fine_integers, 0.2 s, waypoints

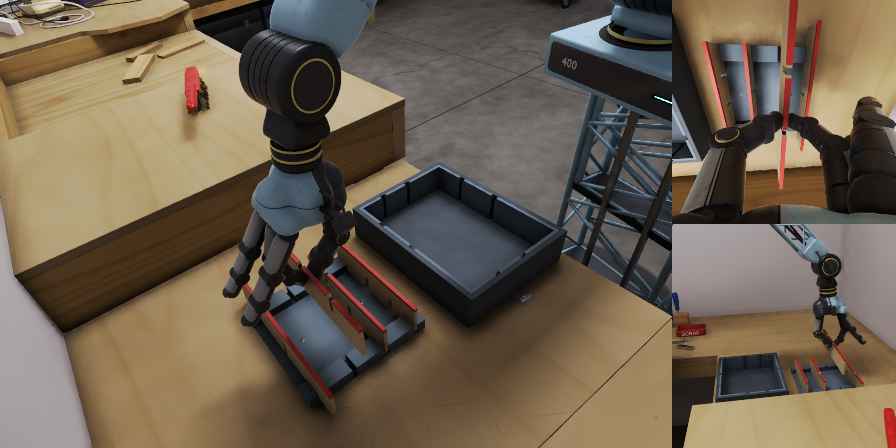R 792 114 155, 10 2 -99, 98 17 10, 0, tips 0 -11 175, 30 103 173, 0 11 177, -30 103 173. Camera 885 561 614, -24 -73 -65, -91 40 -12
79243,11421,15527,19708,23539,1208,0,0,-1146,17464,3034,10315,17332,0,1074,17672,-3034,10315,17331

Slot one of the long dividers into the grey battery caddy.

77841,10962,16109,21362,21976,1122,0,0,1451,15979,3034,10760,17022,0,-2882,15171,-3034,10760,17021
